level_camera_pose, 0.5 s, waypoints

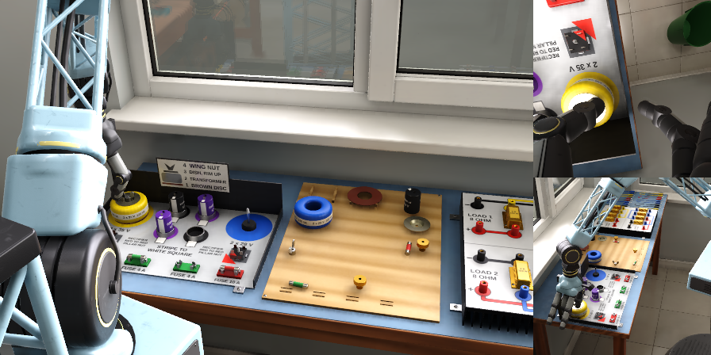R -414 772 1244, -5 100 2, -89 -5 45, 47, tips 0 -37 176, 30 122 159, 0 33 178, -30 123 159. Base. Camera 841, -2 52 85, 100 4 0
R397693561495600502411495545047t500500500i500500500m500500500r500500500 B500500500

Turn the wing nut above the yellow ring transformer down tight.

R400693568495600502411495544043t500503499i500503497r500502498
